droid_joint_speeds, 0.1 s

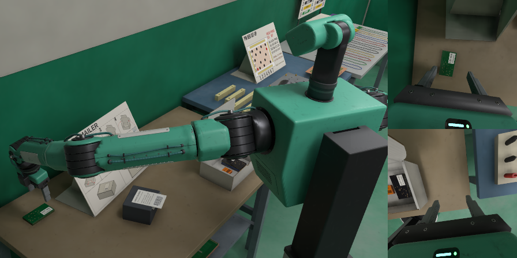R joints 60 51 -74 93 69 -75 10, 623 -311 141, 12 7 -99, 51 -86 1, 67. L joints 59 76 -85 57 109 -63 -84, 502 743 117, 10 -15 -98, -85 -53 -1, 76. Torso joints 774. Base. Camera -763 811 1152, 76 -39 -52, -41 -91 9

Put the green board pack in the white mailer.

[0.00, -0.01, 0.00, -0.02, 0.00, -0.01, 0.00, 0.39, -0.19, -0.34, 0.04, -0.56, 0.15, 0.08, -0.30, 0.31, -0.001, 0.000, 0.000, 0.00]
